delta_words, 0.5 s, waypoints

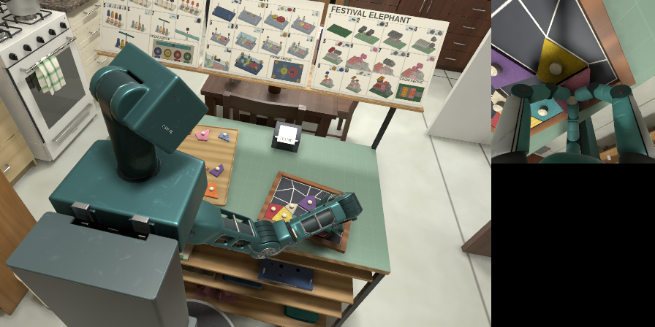R 345 936 617, 0 100 0, 5 0 -100, 11, tips 0 -14 135, 10 6 135, -13 8 136. Base. Camera 965, 5 71 70, 100 -8 0

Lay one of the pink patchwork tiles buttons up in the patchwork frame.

R down 14 near 1 tipaway 0 close 11t500502499i497499499m505498498 B500500500
